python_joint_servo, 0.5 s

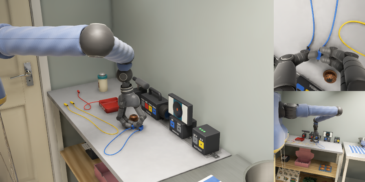R joints 107 66 -127 114 -70 -10 21, 631 -518 17, 5 -12 -99, -42 90 -14, 5, tips 0 -15 159, 15 11 160, -15 13 161. Torso joints 763. Camera -309 -1786 835, 56 74 -37, 79 -62 -3
arm.servo_j([1.866, 1.152, -2.222, 1.989, -1.229, -0.174, 0.362])
arm.gripper.move(0.005)
arm.move_thumb(0.000, -0.015, 0.159)
arm.move_index(0.015, 0.011, 0.160)
arm.move_middle(-0.015, 0.013, 0.161)
torso.move(0.763)

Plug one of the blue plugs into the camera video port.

arm.servo_j([1.872, 1.148, -2.222, 2.005, -1.243, -0.196, 0.383])
arm.gripper.move(0.001)
arm.move_thumb(0.000, -0.014, 0.158)
arm.move_index(0.015, 0.009, 0.159)
arm.move_middle(-0.015, 0.011, 0.160)
